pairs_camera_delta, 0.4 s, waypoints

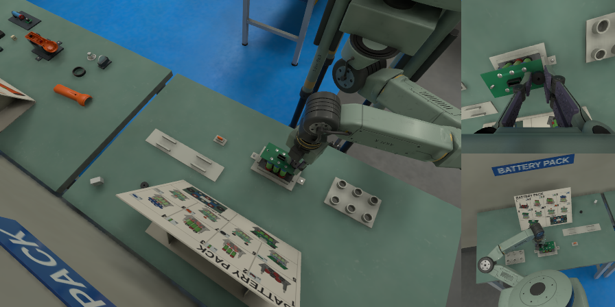R 192 29 715, 3 44 90, 69 64 -34, 22. Base. Camera 757, -3 -44 -90

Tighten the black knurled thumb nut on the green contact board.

position x=+0 y=+0 z=+0 rotation rx=+0.0 ry=+0.2 rz=+0.3 grip=+10 | base forward=+0 left=+0 turn_left=+0.0
